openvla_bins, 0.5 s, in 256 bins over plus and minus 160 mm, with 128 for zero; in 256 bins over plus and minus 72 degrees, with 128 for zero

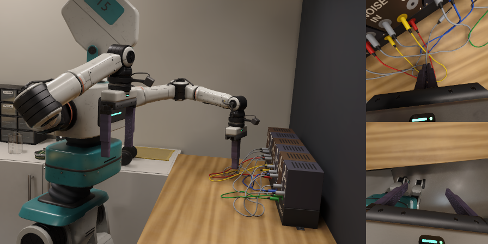R -186 73 1260, -6 98 18, -34 15 -93, 128. L 216 180 1826, -2 99 15, -47 13 -87, 3. Base. Camera 552, 6 -98 -18

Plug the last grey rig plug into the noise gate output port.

128 128 128 128 128 128 255 135 110 119 129 123 125 0 128 128 128
